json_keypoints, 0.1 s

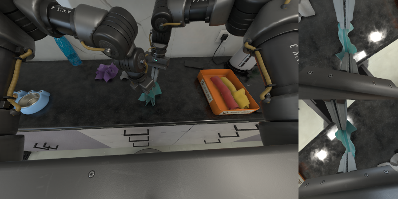R 508 -50 137, -31 14 -94, 45 89 -2, 3. L 426 -7 137, 16 -22 -96, -72 -69 4, 2. Base. Head -3 56. Camera 121 -4 521, 56 -3 -83, -5 -100 0
{"right": {"points": [544.3, -66.6, 250.0, 502.5, -60.3, 137.1, 512.7, -40.0, 136.7]}, "left": {"points": [406.0, 19.3, 252.9, 417.9, -14.6, 137.9, 433.5, 0.4, 137.1]}, "base": [0.0, 0.0, 0.000], "head": [-0.054, 0.979]}

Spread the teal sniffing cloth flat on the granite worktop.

{"right": {"points": [524.8, -79.1, 254.8, 480.2, -68.5, 143.2, 495.5, -47.8, 142.0]}, "left": {"points": [401.3, 28.3, 258.3, 404.4, -6.2, 143.0, 420.4, 5.8, 141.5]}}
